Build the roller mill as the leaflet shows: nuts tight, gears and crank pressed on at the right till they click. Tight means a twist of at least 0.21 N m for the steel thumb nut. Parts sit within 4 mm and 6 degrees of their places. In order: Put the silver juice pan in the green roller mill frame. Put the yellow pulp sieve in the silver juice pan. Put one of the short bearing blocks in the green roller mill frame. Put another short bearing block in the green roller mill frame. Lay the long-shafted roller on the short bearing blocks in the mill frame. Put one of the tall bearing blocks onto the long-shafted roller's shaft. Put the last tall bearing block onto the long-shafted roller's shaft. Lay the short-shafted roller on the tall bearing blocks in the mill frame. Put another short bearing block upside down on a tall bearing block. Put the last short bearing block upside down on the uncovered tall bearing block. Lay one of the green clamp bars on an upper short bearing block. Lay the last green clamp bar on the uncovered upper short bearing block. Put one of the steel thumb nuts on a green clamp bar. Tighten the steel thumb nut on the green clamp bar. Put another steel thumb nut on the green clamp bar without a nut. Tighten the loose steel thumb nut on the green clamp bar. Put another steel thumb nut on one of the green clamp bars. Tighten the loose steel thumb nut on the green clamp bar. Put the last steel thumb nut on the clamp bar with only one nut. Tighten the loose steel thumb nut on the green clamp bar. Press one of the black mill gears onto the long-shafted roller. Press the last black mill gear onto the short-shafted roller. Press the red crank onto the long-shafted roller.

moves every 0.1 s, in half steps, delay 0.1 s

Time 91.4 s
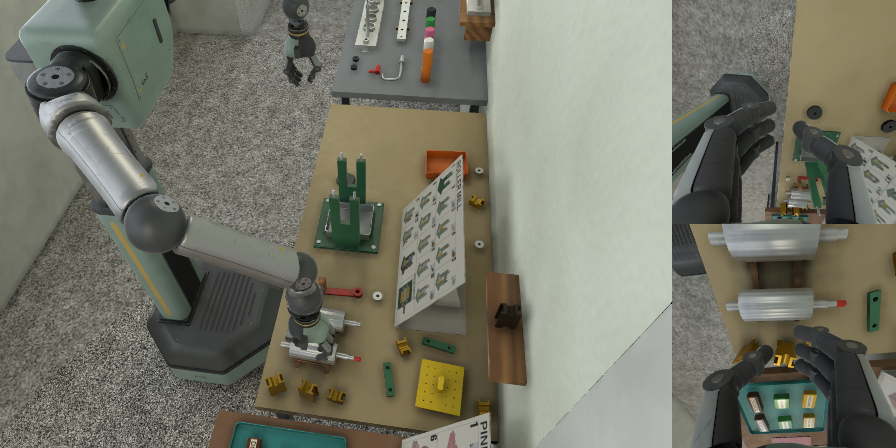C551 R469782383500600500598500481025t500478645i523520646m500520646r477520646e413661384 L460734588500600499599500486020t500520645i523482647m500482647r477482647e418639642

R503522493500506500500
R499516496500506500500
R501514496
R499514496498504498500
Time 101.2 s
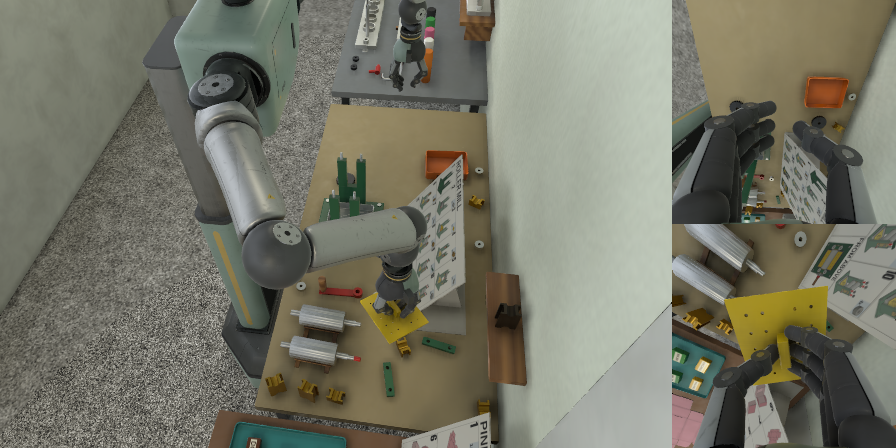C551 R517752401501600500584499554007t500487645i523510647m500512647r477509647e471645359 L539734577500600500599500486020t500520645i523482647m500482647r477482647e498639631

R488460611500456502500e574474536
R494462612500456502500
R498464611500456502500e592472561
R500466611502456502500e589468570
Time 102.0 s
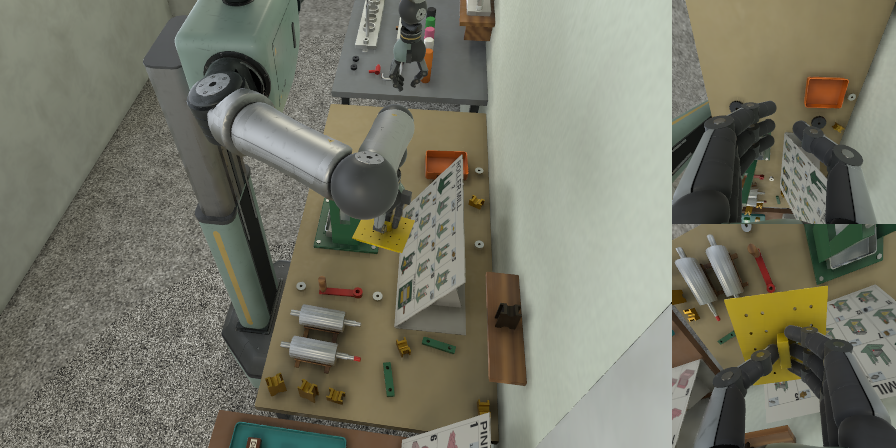C551 R515736447500600499535501594007t500487645i523510647m500512647r477509647e505633385 L539734577500600500599500486020t500520645i523482647m500482647r477482647e498639631

R497486551502480500500
R498488539502484500500
R498490531500488500500
R500494524500490500500
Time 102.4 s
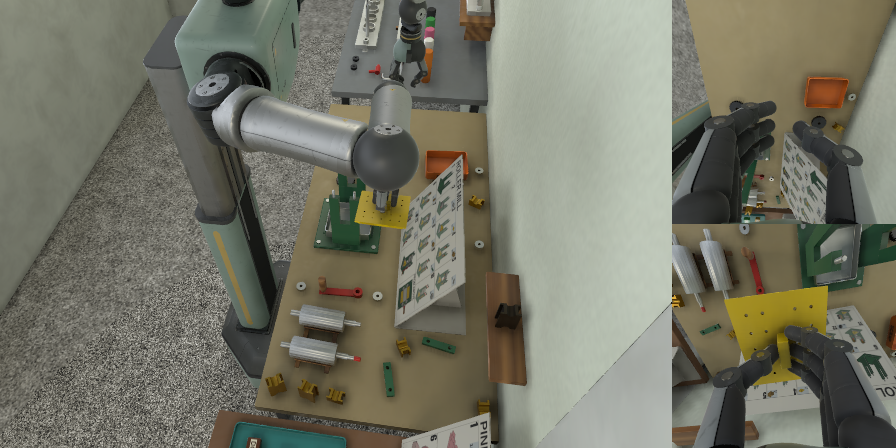C551 R515733457500600500522500598007t500487645i523510647m500512647r477509647e510632393 L539734577500600500599500486020t500520645i523482647m500482647r477482647e497639631

R499496518502492500500
R498496514502494500500
R498498512500496500500
R497498509
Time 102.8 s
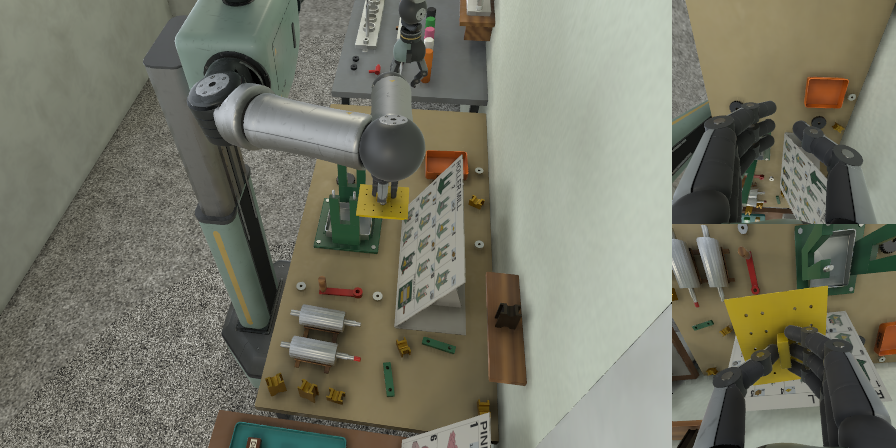C551 R515732462500600500516500599007t500487645i523510647m500512647r477509647e512631396 L539734577500600500599500486020t500520645i523482647m500482647r477482647e497639631

R498500502500498500500t500510496i500494497m500491496
hold
hold
hold
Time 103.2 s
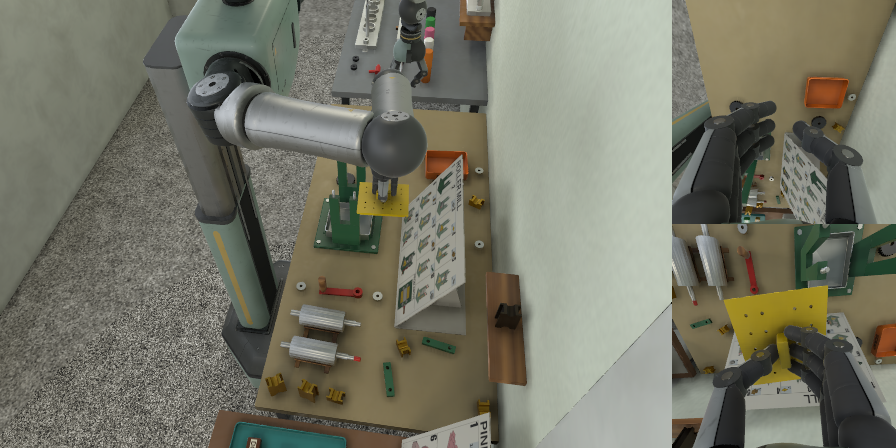C551 R515731462500600500515500599007t500487645i523510647m500512647r477509647e512631396 L539734577500600500599500486020t500520645i523482647m500482647r477482647e497639631

hold
B498501500
B491506500
B480512500
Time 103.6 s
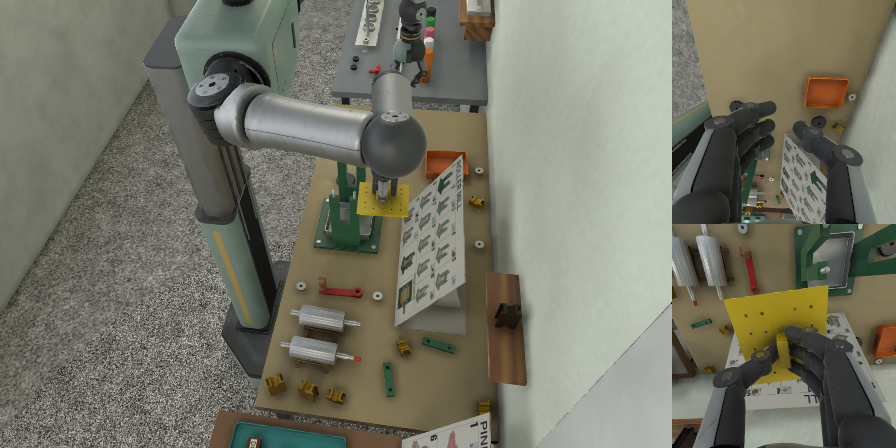C551 R515732463500600500515500599007t500487645i523510647m500512647r477509647e511631397 L539734578500600500599500486020t500520645i523482647m500482647r477482647e496639633

B470519500
B461524500
B455528500
B449532500
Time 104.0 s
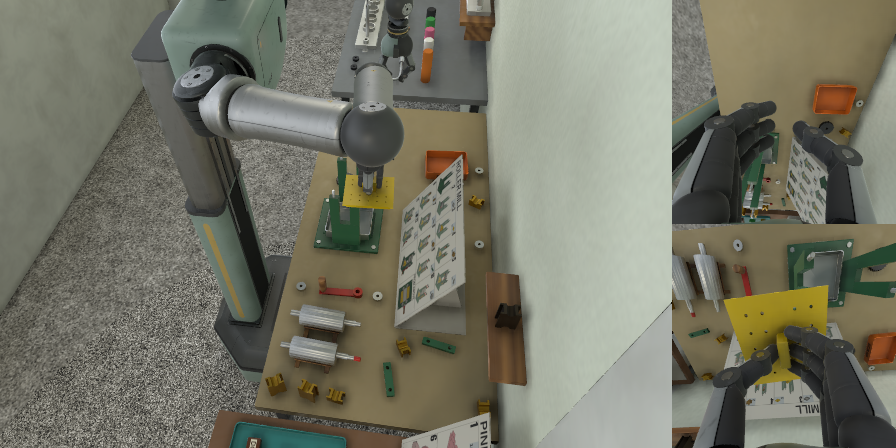C551 R502731473500600500515500599007t500487645i523510647m500512647r477509647e496631409 L526734589500600500599500486020t500520645i523482647m500482647r477482647e481639645

R498502500 B447534500
B445534500
B447533500
B449532500
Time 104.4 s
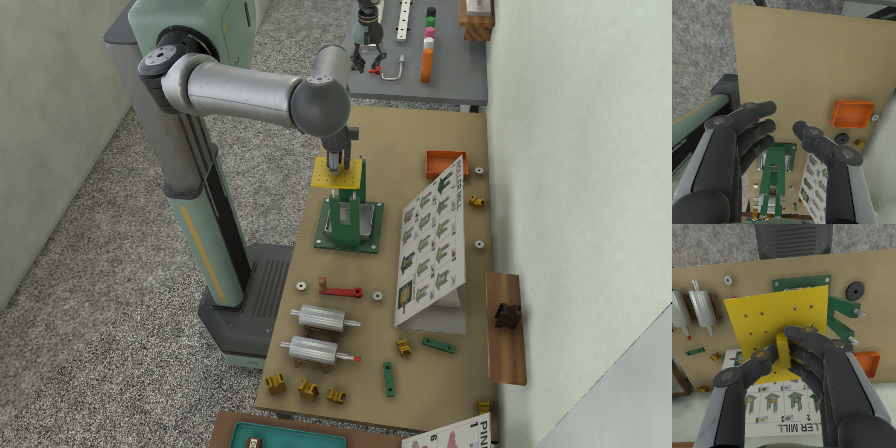C551 R481732492500600500515500599007t500487645i523510647m500512647r477509647e475631427 L505734607500600499599500486020t500520645i523482647m500482647r477482647e461639663

B453529500
B460524500
B469519500
B478514500
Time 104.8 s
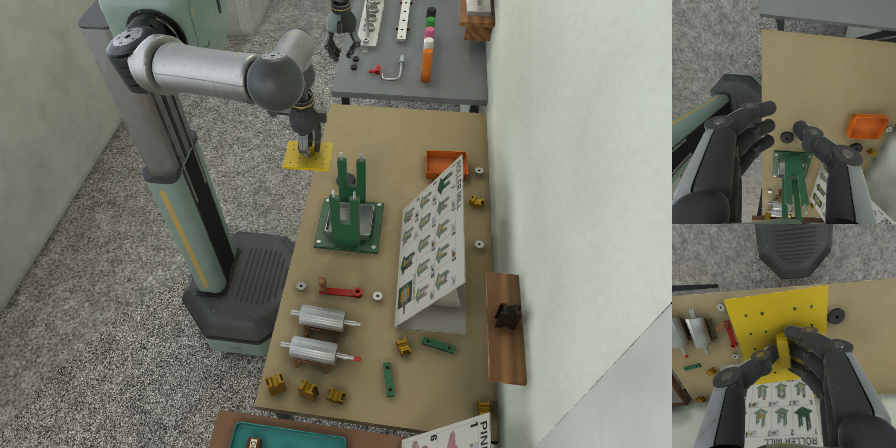C551 R463731507500600500515500599007t500487645i523510647m500512647r477509647e459631441 L487734622500600499599500486020t500520645i523482647m500482647r477482647e445639676

B489507500
hold
hold
hold
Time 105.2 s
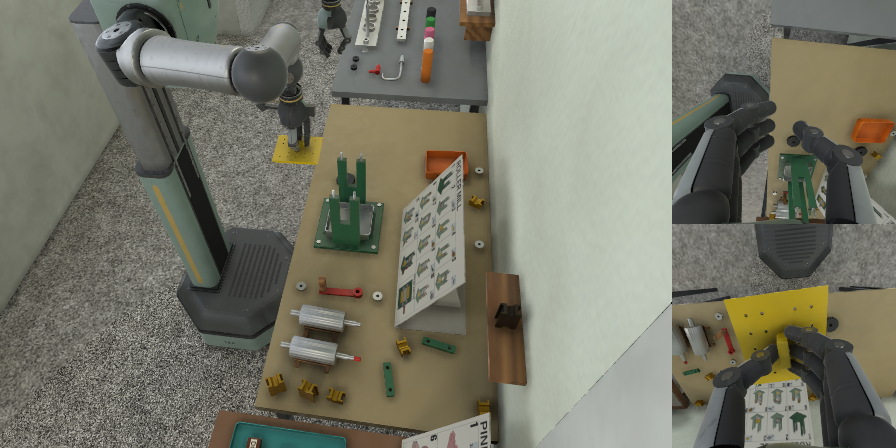C551 R460732510500600500515500599007t500487645i523510647m500512647r477509647e457631443 L484734625500600499599500486020t500520645i523482647m500482647r477482647e442639678

hold
hold
hold
hold
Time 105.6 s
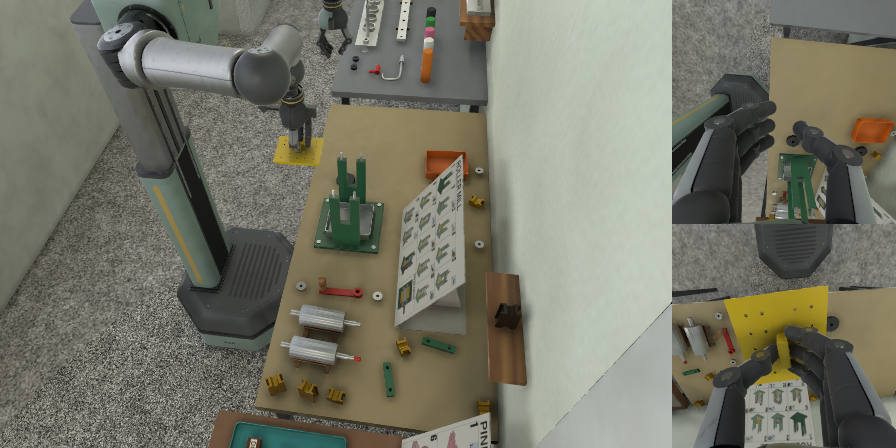C551 R460731510500600500515500599007t500487645i523510647m500512647r477509647e457631443 L484734624500600500599500486020t500520645i523482647m500482647r477482647e442639678

hold
hold
hold
R482518501
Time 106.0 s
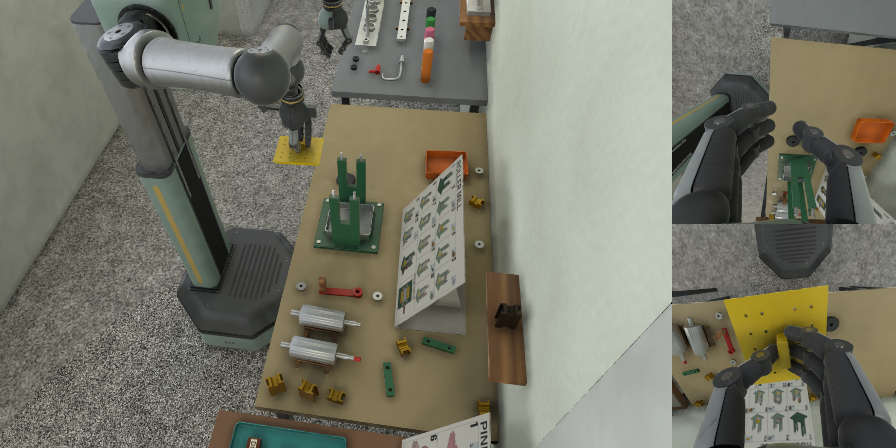C551 R460732509500600500515500599007t500487645i523510647m500512647r477509647e457631443 L484734624500600500599500486020t500520645i523482647m500482647r477482647e442639678

R466538503
R452558503
R444572504
R444588504
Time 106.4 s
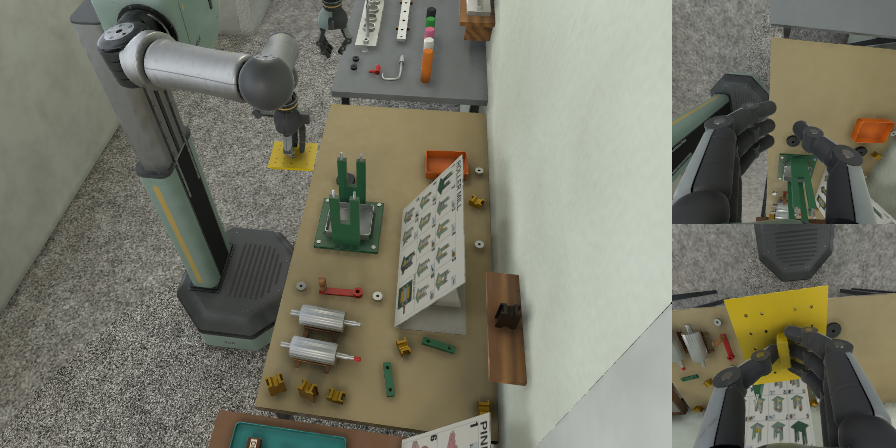C551 R452741510500600500515500599007t500487645i523510647m500512647r477509647e459641446 L484734624500600500599500486020t500520645i523482647m500482647r477482647e442639678

R454598501500502500500e509574521
R479604497
R509602493
R530596487
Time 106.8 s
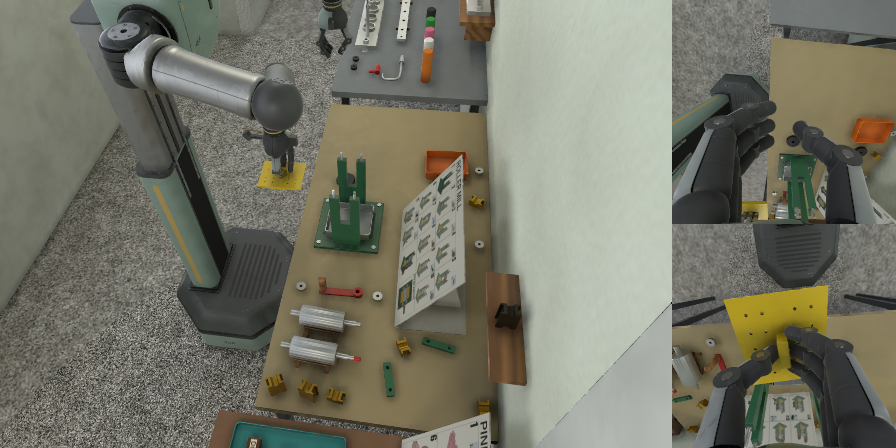C551 R446763510499600500516500599007t500487645i523510647m500512647r477509647e460657448 L484734624500600500599500486020t500520645i523482647m500482647r477482647e442639678

R542580486
R541564488e493526497
R533554491
R527542494500502498500
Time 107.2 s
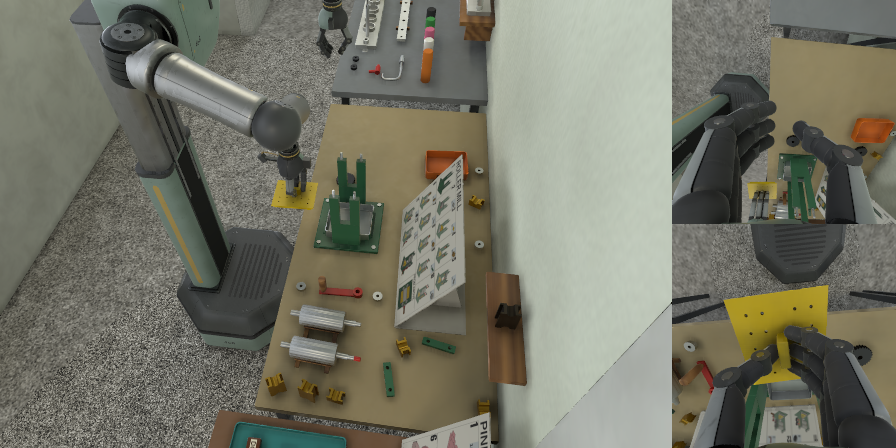C551 R455779508499600500516500599007t500487645i523510647m500512647r477509647e458665448 L484734624500600500599500486020t500520645i523482647m500482647r477482647e442639678

R519534495
R516528496
R510524497
R508520497
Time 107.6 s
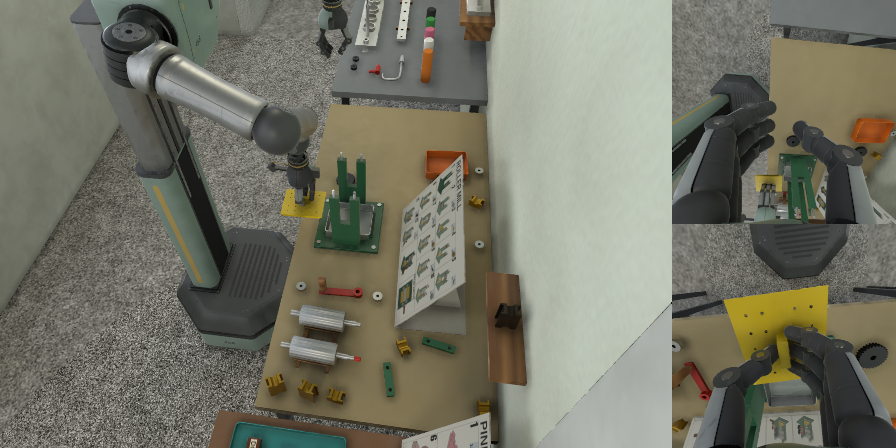C551 R459786507499600500517501599007t500487645i523510647m500512647r477509647e458669449 L484734624500600500599500486020t500520645i523482647m500482647r477482647e442639678

R506516497
R502514500
R502512500
R502508498
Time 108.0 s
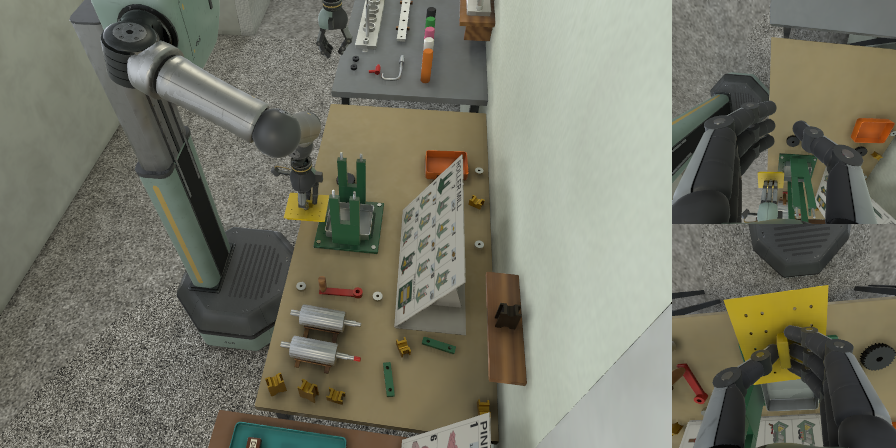C551 R461790507499600500517500599007t500487645i523510647m500512647r477509647e457671450 L484734624500600500599500486020t500520645i523482647m500482647r477482647e442639678

hold
hold
hold
R510502502504504497500
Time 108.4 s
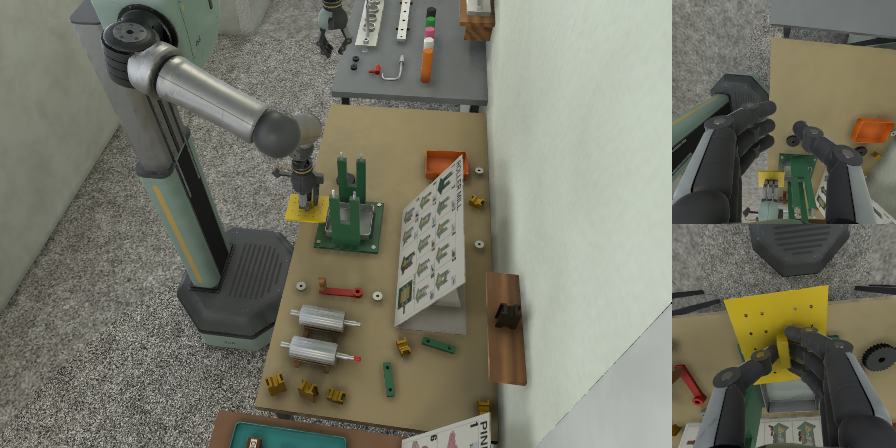C551 R461790506500600500517500599007t500487645i523510647m500512647r477509647e457671450 L484734624500600500599500486020t500520645i523482647m500482647r477482647e442639678

R529504502507510495500
R552508494505508495500e502492498
R575510489
R589510487
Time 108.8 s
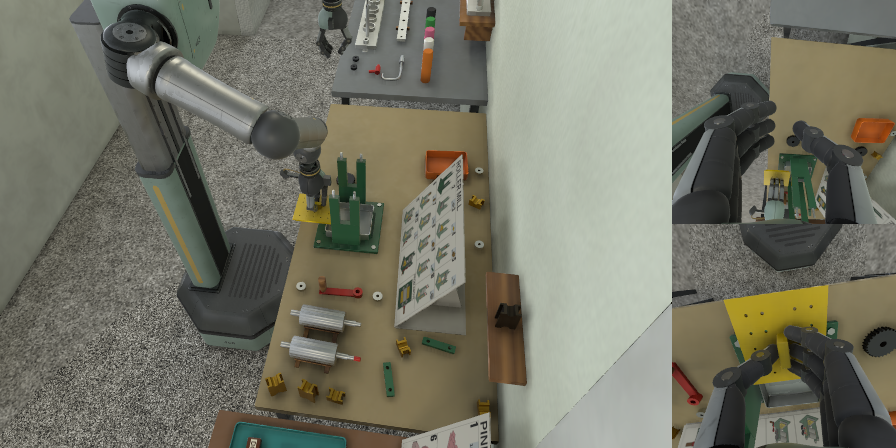C551 R472792506502600503521497598007t500487645i523510647m500512647r477509647e458670450 L484734624500600500599500486020t500520645i523482647m500482647r477482647e442639678

R587510487
R577508489i500495498e502514516
R559508489e500516512
R539508490
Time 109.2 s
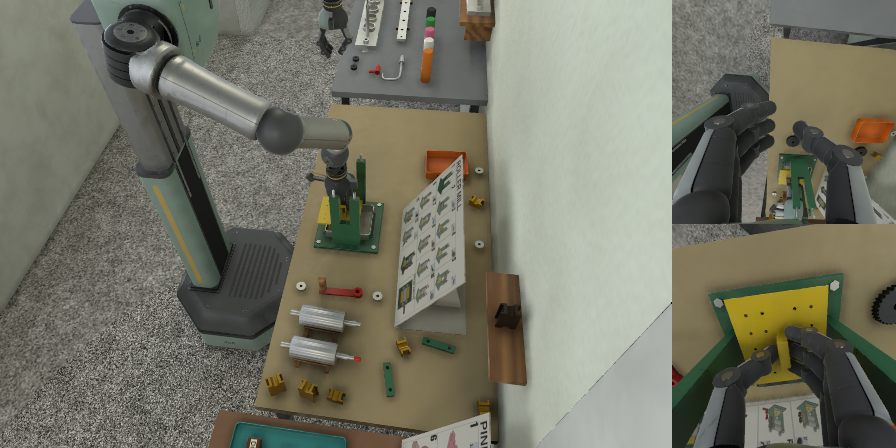C551 R489794503502600503521496598007t500487645i523510647m500512647r477509647e459672454 L484734624500600500599500486020t500520645i523482647m500482647r477482647e442639678

R521508495
hold
R500502500
hold
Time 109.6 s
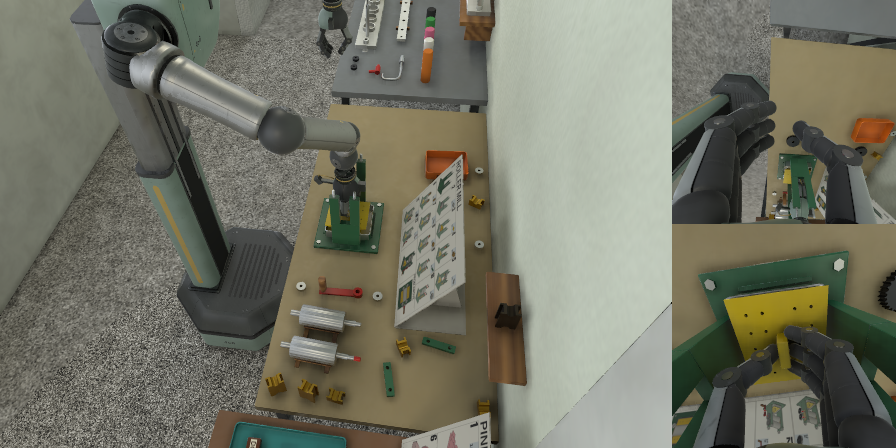C551 R492794503502600503521496598007t500487645i523510647m500512647r477509647e459673455 L484734624500600500599500486020t500520645i523482647m500482647r477482647e442639678

hold
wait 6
R502512498
R503522495502498498500
R501528496
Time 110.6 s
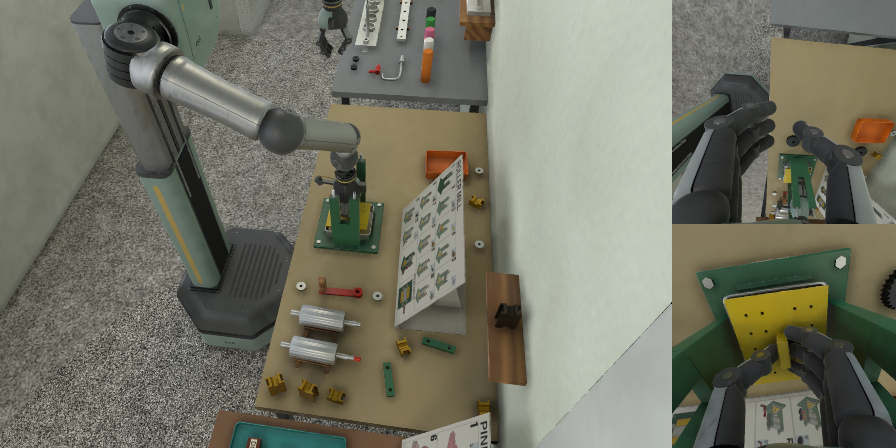C551 R492797502503600504521496598007t500487645i523510647m500512647r477509647e459675456 L484734624500600500599500486020t500520645i523482647m500482647r477482647e442639678

R500526498
R498518500
hold
hold
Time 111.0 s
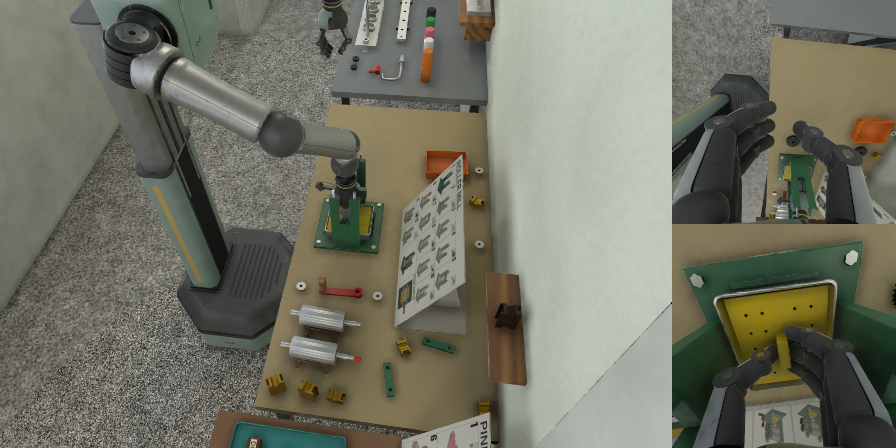C551 R493800502503600504521496598007t500487645i523510647m500512647r477509647e458677457 L484734624500600500599500486020t500520645i523482647m500482647r477482647e442639678

hold
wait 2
R498504500
R498508500
R498512500
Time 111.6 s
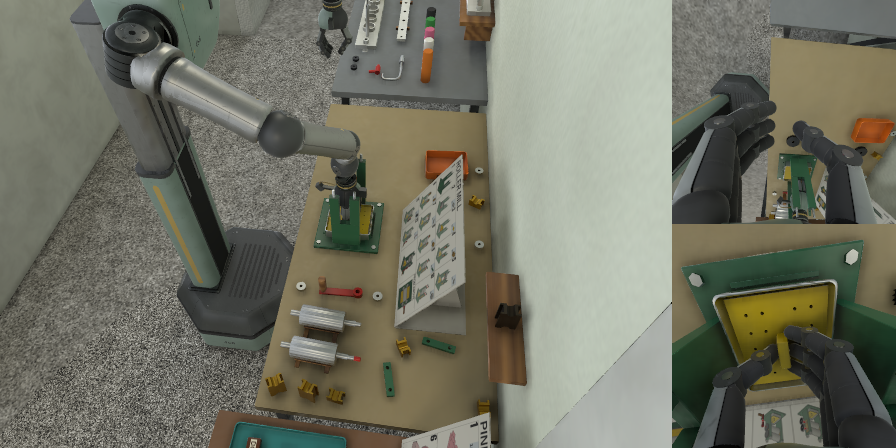C551 R493801502503600504521496598007t500487645i523510647m500512647r477509647e458678457 L484734624500600500599500486020t500520645i523482647m500482647r477482647e442639678

R498512500
R498512498
hold
R498500498
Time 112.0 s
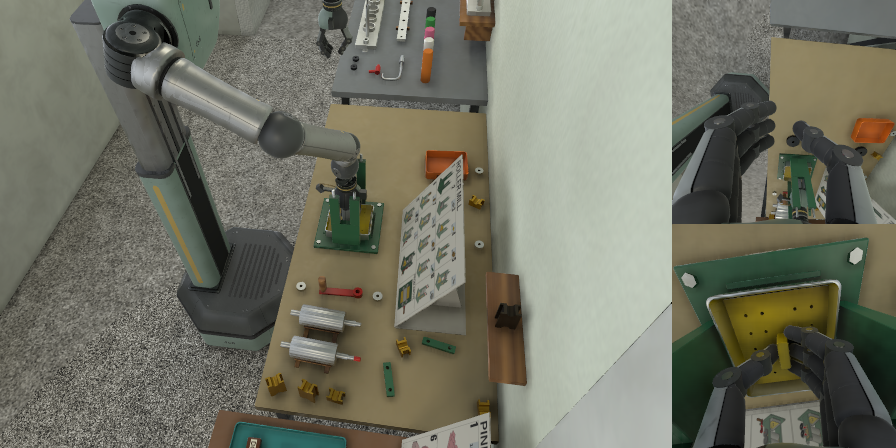C551 R493803502503600504520496598007t500487645i523510646m500512647r477509646e458679458 L484734624500600500599500486020t500520645i523482647m500482647r477482647e442639678

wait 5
Rt500509497i500496499m500492497
Rt500504499i500498500m500497499r500498500
Rt500499500i500501500m500501500r500501500
hold
Rm500501500
Rt500499500i500501500r500501500
Rt500498500i500502500m500502500r500503500
Rt500494500i500507500m500505500r500508500
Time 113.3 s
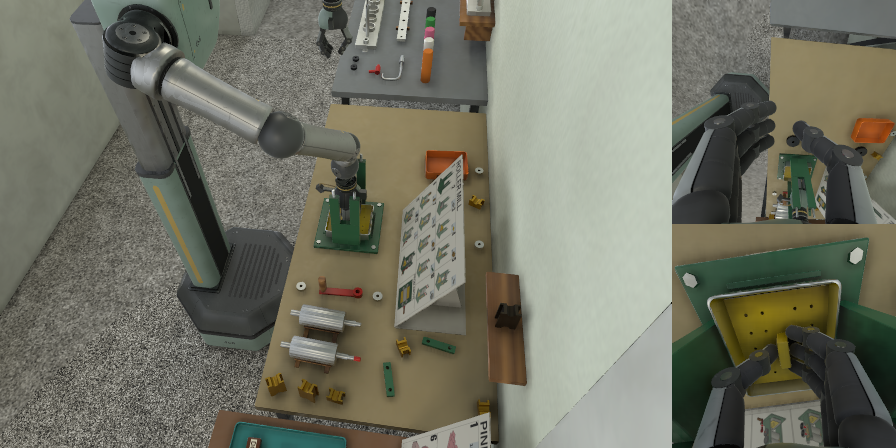C551 R493803502503600504521496598012t500485645i523512647m500514647r477511647e458679458 L484734624500600500599500486020t500520645i523482647m500482647r477482647e442639678

Rt500491499i500511499m500508499r500513499
Ri500509500r500510500
Rt500496500i500505500r500505500
hold
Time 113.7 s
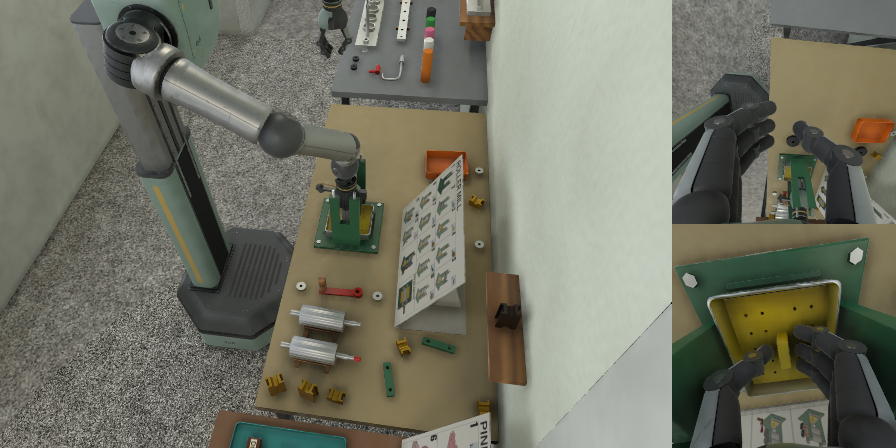C551 R493803502503600504521496598026t500477645i523521647m500521646r477522646e458679458 L484734624500600500599500486020t500520645i523482647m500482647r477482647e442639678

hold
hold
R498478498
R492454499
R470444504
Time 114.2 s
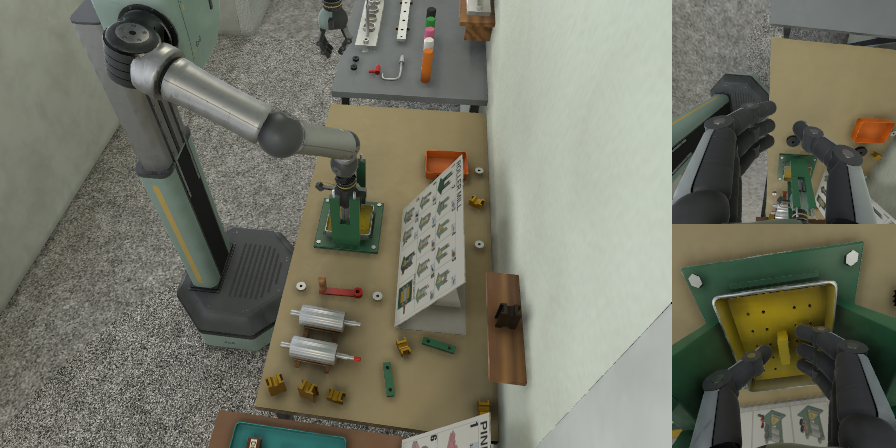C551 R492798502503600504521496598027t500477645i523521647m500522646r477522646e458676455 L484734624500600500599500486020t500520645i523482647m500482647r477482647e442639678

R445446508
R435460510
R437472509e495484477
R445484508e496488484
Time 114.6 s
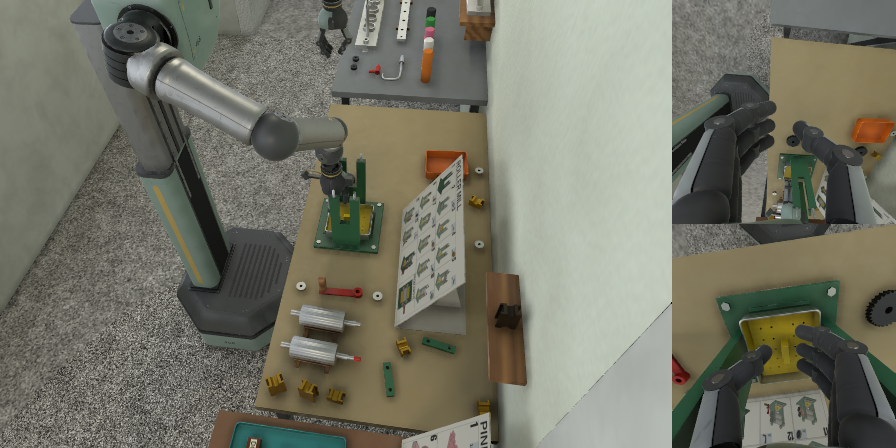C551 R480788504504600504520495598027t500477645i523521647m500522646r477522646e456671448 L484734624500600500599500486020t500520645i523482647m500482647r477482647e442640678

R454488507
R462492506
R470494504
R476494502
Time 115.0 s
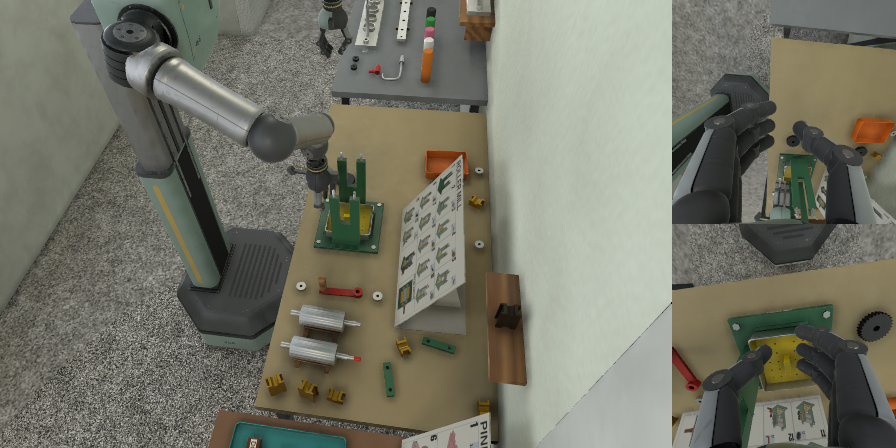C551 R472786506504600504520496598027t500477645i523521647m500522646r477522646e455670445 L484734624500600500599500486020t500520645i523482647m500482647r477482647e442639678

R480496501
R484498502
R486500502
R490500501
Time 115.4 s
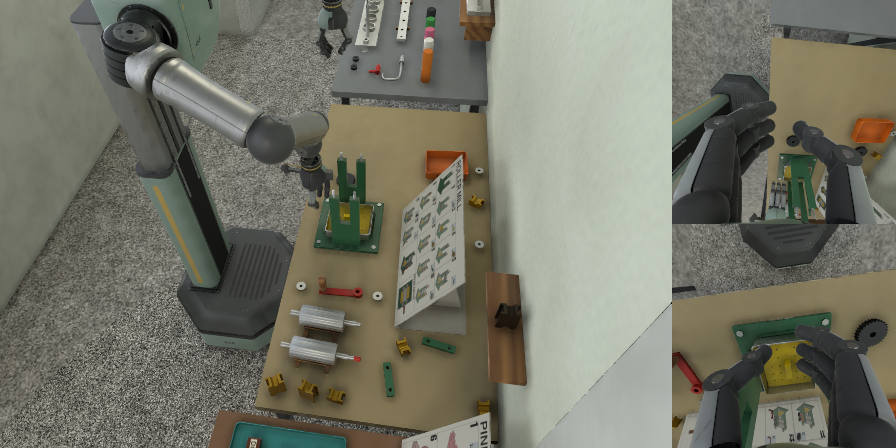C551 R469785506503600504520496598027t500477645i523521647m500522646r477522646e455670445 L484734624500600500599500486020t500520645i523482647m500482647r477482647e442639678

hold
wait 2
Rt500497501i500504501m500502501r500504501
Rt500485504i500519503m500515504r500517503
Rt500469504i500546502m500533504r500545501
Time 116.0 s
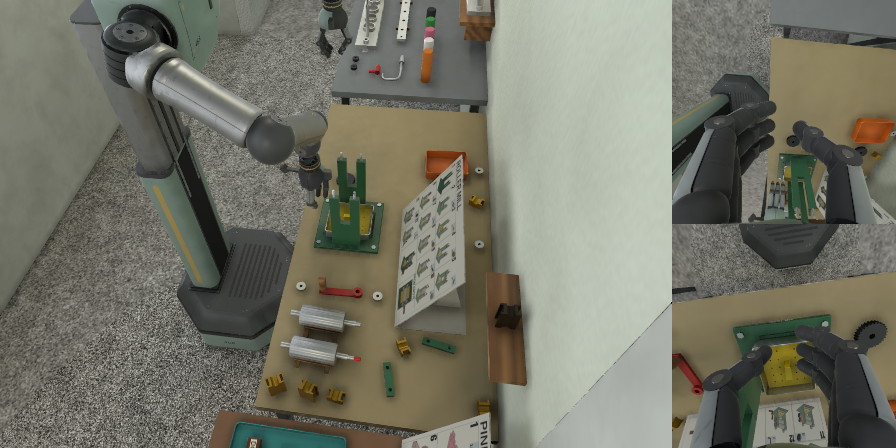C551 R468785506503600504520496598030t500476646i523524647m500523647r477524647e455670445 L484734624500600500599500486020t500520645i523482647m500482647r477482647e442639678

Rt500456500i500568487m500542500r500568488
Rt500459496m500538496r500561480
Rt500473495
Rt500486496i500513491r500517488
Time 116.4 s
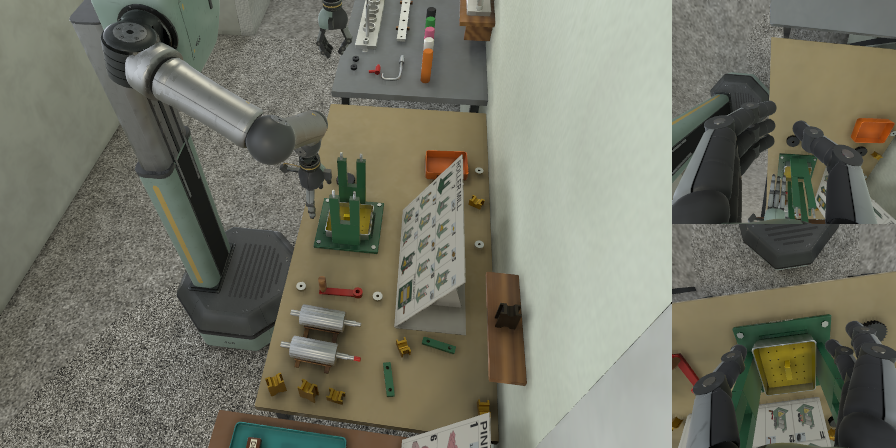C551 R468785506503600504520496598116t500434648i523589639m500568648r477592637e455670445 L484734624500600500599500486020t500520645i523482647m500482647r477482647e442639678

Ri500509493r500507495
Ri500507495r500503498
R492492489500492500500t500502499i500506495m500497500
R484478472500480500500t500506500m500493500
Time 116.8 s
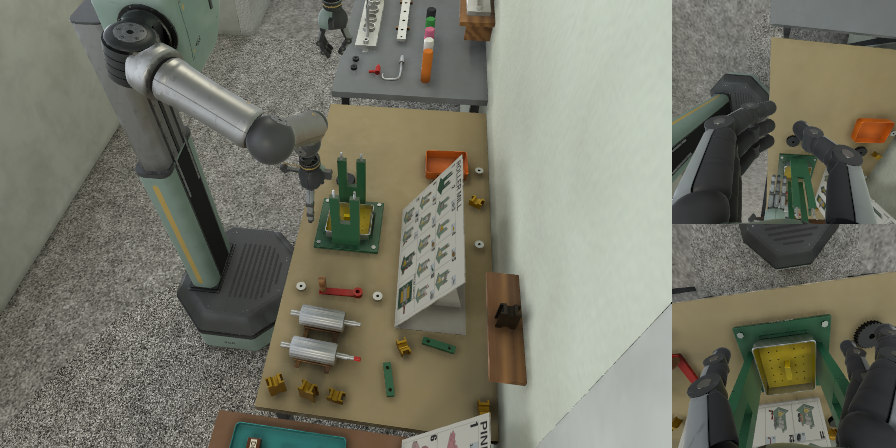C551 R468785506503600504520496598126t500426645i523600631m500574647r477603629e455669444 L484734624500600500599500486020t500520645i523482647m500482647r477482647e442639678

R474462449498464500500t500509500m500490500
R465448430498448500500t500510500m500490500e475440441
R474440417498438498500t500509500m500490500e461432429
R492436408498434498500t500508500m500490500e442444422
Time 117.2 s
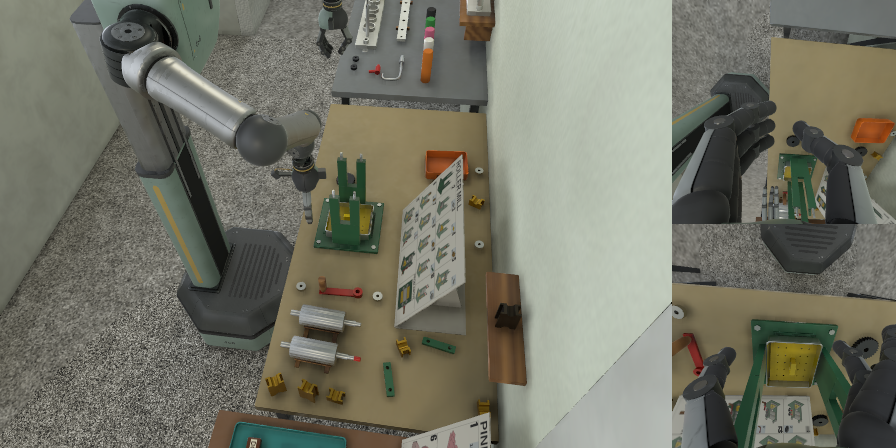C551 R463775494503600504488497599109t500436645i523602629m500562647r477603629e449658431 L484734624500600500599500486020t500520645i523482647m500482647r477482647e442639678

R514434403496432501500t500506500m500489500e439446428
R532438404496432501500t500506499m500489499e448442447
R545440408496432501500t500506499m500489499e449454453
R552444411496432501500t500507499m500489500e457468466
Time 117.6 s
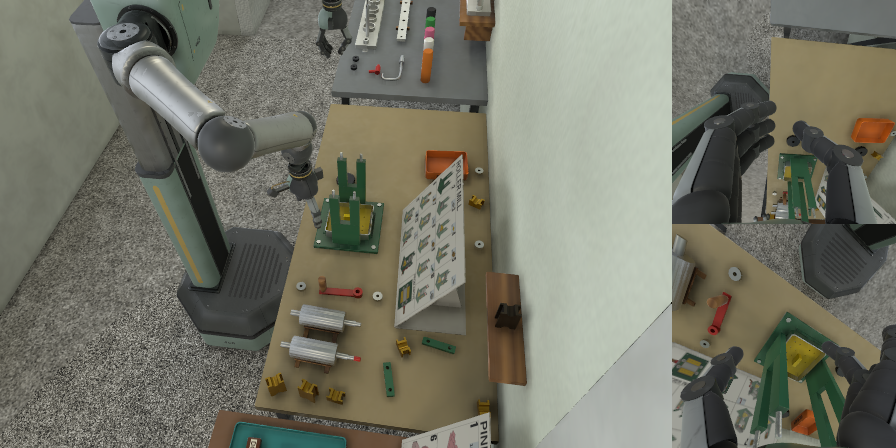C551 R467761473502600503441499581088t500443645i523602629m500549646r477603629e436646417 L484734624500600500599500486020t500520645i523482647m500482647r477482647e442639678

R558446411498430500500t500508500m500489501
R560446412498432500500t500509500m500489500
R560444412496432501500t500509500m500488500
R558446415496432501500t500509500m500489500
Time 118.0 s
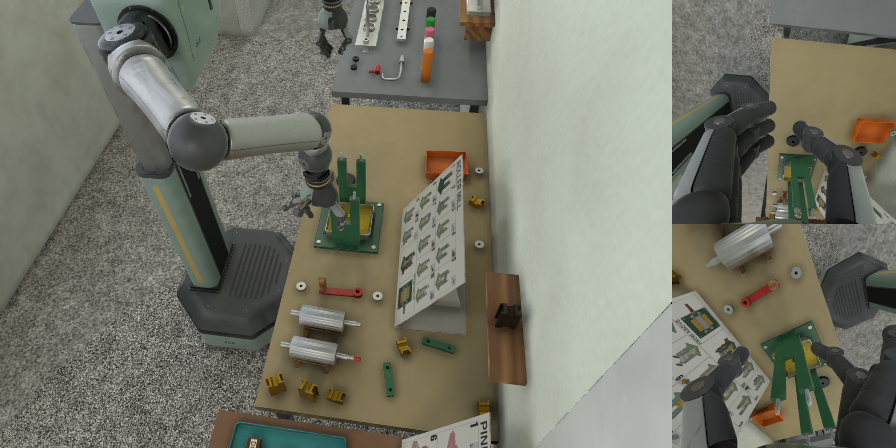C551 R480748454501600502409500541067t500452645i523602629m500536647r477603629e429639413 L484734624500600500599500486020t500520645i523482647m500482647r477482647e442640678

R553452423498438500500t500509500m500495500
R545460433498448500500t500509500m500496500
R538466444498456500500t500510500
R530472455498464500500t500511500
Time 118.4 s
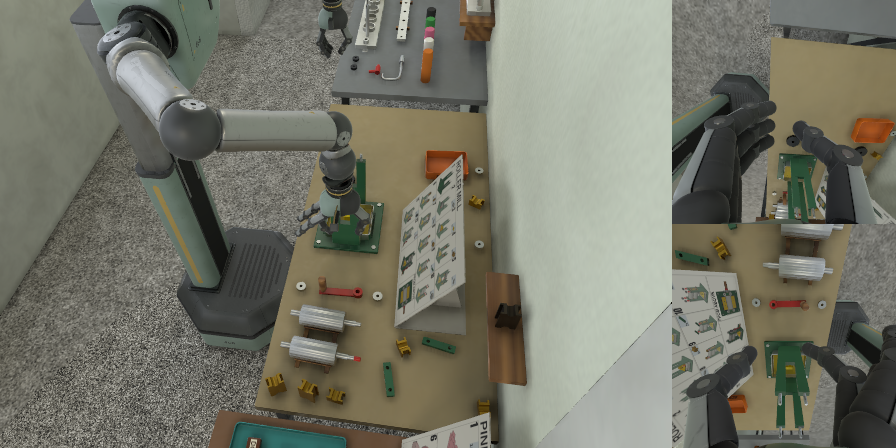C551 R491738438500600501400500498049t500461645i523602629m500528647r477603629e430633414 L484734624500600500599500486020t500520645i523482647m500482647r477482647e442640678

R523480466498472500500t500502500i500500501m500495499
R520482471498478498500t500501500m500499500e505496503
R513486478498484498500t500502500m500501500e504504501
R508492483500488500500m500499500e505498503
